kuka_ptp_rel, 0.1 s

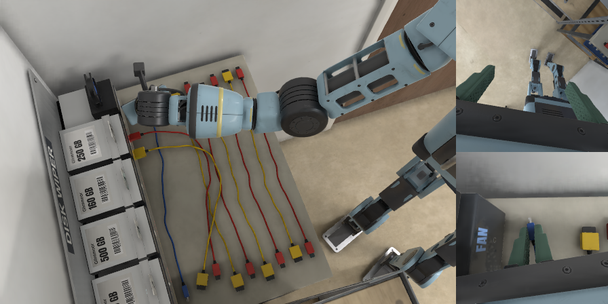R joints 46 18 41 53 -43 -74 60, 423 -700 31, -10 -57 -81, -99 16 1, 10. L joints 111 50 -74 129 114 -104 83, 293 199 385, 0 0 -100, 0 -100 0, 110. Torso joints 519. Camera 599 -167 1030, -23 -27 -93, -75 66 0

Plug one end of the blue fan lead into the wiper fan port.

R: PTP_REL {A1 -2.23, A2 -0.64, A3 0.23, A4 4.70, A5 3.92, A6 0.59, A7 -7.46}
R: GRIP(0.0)
